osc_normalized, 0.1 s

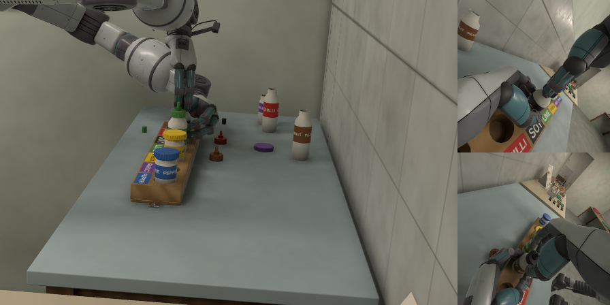R 604 273 152, -2 -2 -100, 25 -97 2, 43, tips 21 26 153, 34 89 155, 9 89 154. L 605 278 80, -35 -89 -30, -93 36 0, 41, tips 21 -28 153, 34 -89 155, 9 -89 154. Base. Camera 1040 -1432 554, -17 94 -29, 98 20 7

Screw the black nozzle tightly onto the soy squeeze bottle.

[0.000, 0.000, 0.000, 0.008, 0.000, 0.297, 0.29, 0.000, 0.000, 0.000, 0.000, 0.000, 0.000, 0.000, 0.000, 0.000, 0.000, 0.000, 0.000, 0.000, 0.000, 0.000, 0.56, 0.000, 0.000, 0.000, 0.000, 0.000, 0.000, 0.000, 0.000, 0.000, 0.000, 0.000, 0.000]
